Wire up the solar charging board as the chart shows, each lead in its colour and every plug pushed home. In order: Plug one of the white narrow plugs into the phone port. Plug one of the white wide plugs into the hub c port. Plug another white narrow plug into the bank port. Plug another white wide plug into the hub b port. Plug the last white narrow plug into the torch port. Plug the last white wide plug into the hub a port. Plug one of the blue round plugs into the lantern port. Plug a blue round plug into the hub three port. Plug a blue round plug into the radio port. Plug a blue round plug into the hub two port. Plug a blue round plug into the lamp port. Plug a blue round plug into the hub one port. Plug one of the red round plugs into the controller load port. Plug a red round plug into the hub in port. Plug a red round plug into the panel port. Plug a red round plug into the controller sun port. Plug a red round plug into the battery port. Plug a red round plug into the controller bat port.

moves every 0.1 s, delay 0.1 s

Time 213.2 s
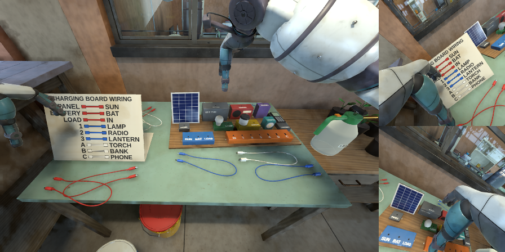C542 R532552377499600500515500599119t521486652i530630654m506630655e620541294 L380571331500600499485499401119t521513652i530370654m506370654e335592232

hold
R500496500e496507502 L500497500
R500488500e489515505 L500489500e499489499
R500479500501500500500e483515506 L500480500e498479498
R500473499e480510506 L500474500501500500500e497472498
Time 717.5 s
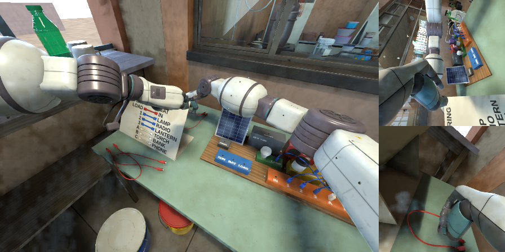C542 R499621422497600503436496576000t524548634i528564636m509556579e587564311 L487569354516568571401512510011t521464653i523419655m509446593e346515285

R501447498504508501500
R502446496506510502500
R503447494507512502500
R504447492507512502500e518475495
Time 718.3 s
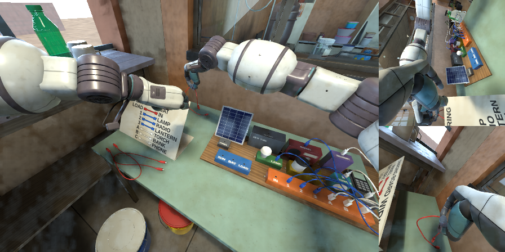C542 R502577418496598521460479589000t524548634i528564636m509556579e601543308 L487569354516568571401512510011t521464653i523419655m509446593e346515285

R509449486507512502500e513478493
R509449485507512502500e511476493
R510451484506512501500
R510449483507511501500
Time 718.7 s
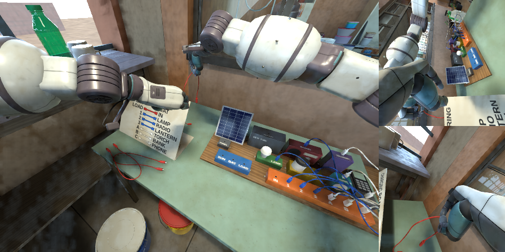C542 R506557413497595532477468592000t524548634i528564636m509556579e606535305 L487569354516568571401512510011t521464653i523419655m509446593e346515285

R511450483507511501500
R511450483507512502500e504476495
R510450483506512502500e502472495
R509452483506511501500e501473495
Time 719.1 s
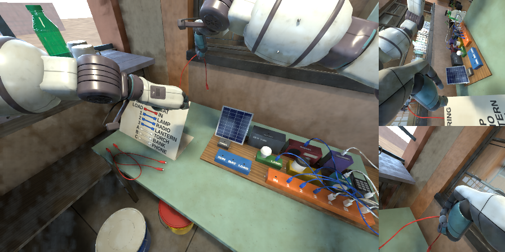C542 R511533405501591542495458590000t524548634i528564636m509556579e610523301 L487569354516569571401512510011t521464653i523419655m509446593e346515285

R509454484506511501500
R509459486506510501500
R508464488505509501500
R507469490504508500500e497481497
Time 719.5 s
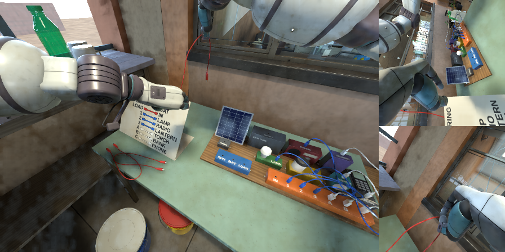C542 R514517400505587549507450587000t524548634i528564636m509556579e610517300 L487570354516568571401512510011t521464653i523419655m509446593e346515285

R505477493503506500500
R502489496
hold
hold
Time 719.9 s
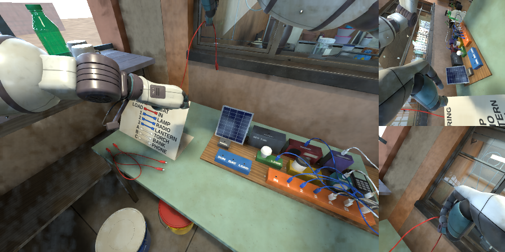C542 R516509397508585552513447584000t524548634i528564636m509556579e609511299 L487569354516568571401512510011t521464653i523419655m509446593e346515285

hold
hold
hold
hold
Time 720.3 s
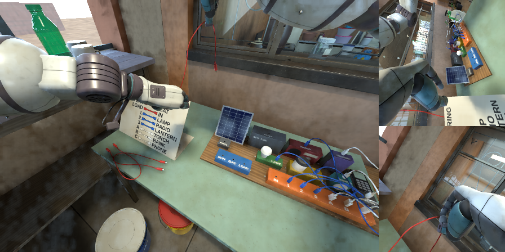C542 R516509397508585552513448584000t524548634i528564636m509556579e609511299 L487569354516568571401512510011t521464653i523419655m509446593e346515284

B499500498
B494501489
B485504474
B475507456
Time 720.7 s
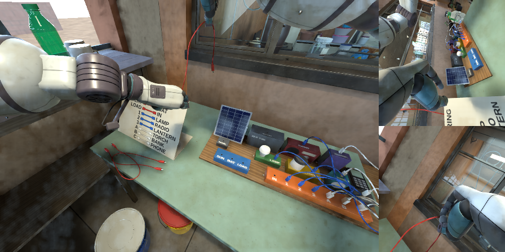C542 R516510397508585551513448584000t524548634i528564636m509556579e609511300 L487569354516569571401512510011t521464653i523419655m509446593e345515283

B467509442
B462510433
B460510430
B462510432
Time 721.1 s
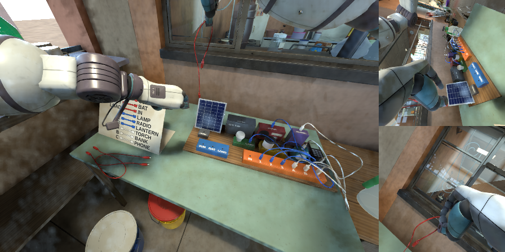C542 R516509397508585552513447584000t524548634i528564636m509556579e609511300 L487569354516568571401512510011t521464653i523419655m509446593e345515285

B466509440
B473507452
R498501502 B483505469
hold
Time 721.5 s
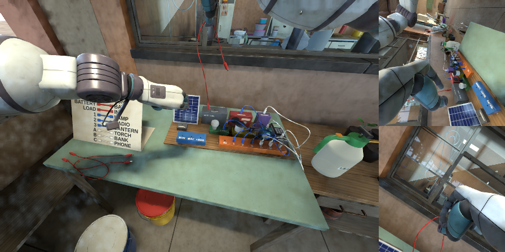C542 R516509397508585552513447584000t524548634i528564636m509556579e608511302 L487569354515568571401512510011t521464653i523419655m509446593e345515284

hold
hold
hold
hold
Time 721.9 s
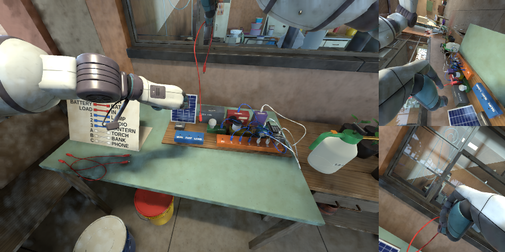C542 R516510397508585552513448584000t524548634i528564636m509556579e609511298 L487569354516569571401512510011t521464653i523419655m509446593e346515284

hold
hold
hold
hold
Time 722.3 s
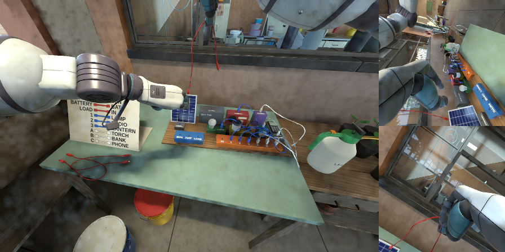C542 R516509397508585552513447584000t524548634i528564636m509556579e609511300 L487569354516568571401512510011t521464653i523419655m509446593e346515285

hold
hold
hold
R500499494
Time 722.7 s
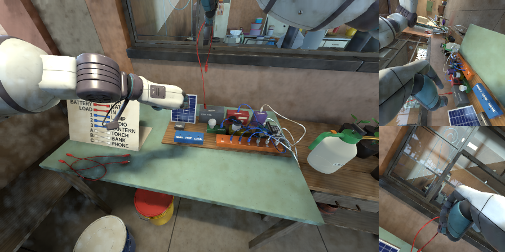C542 R516509397508585552513448584000t524548634i528564636m509556579e609511299 L487569354516568571401512510011t521464653i523419655m509446593e346515284

R500499490
R501499486
R501499484
R501500484
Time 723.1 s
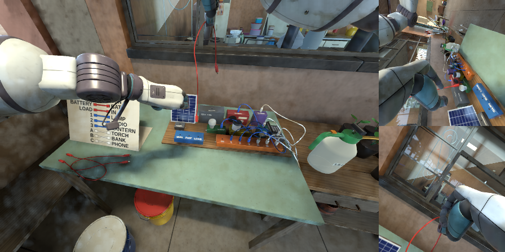C542 R516509393508585552513447584000t524548634i528564636m509556579e610511298 L487569354516568571401512510011t521464653i523419655m509446593e346515284

R500501485
R500504485e505498496
R500506484e506497495 L502501500
R501504483 L512507499500499500500
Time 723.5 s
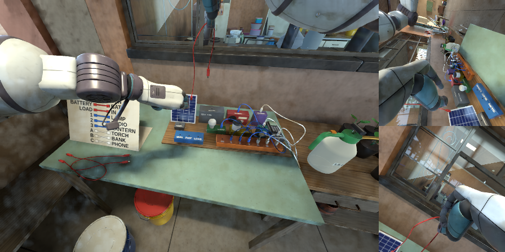C542 R516510386508585552513447584000t524548634i528564636m509556579e613511297 L487569354516568571401512510011t521464653i523419655m509446593e346515284

R501501484 L524514498500497500500
R501500485 L535523499500496500500
R502502488 L539527502500496500500
R501505491 L534530512500496500500e533518540
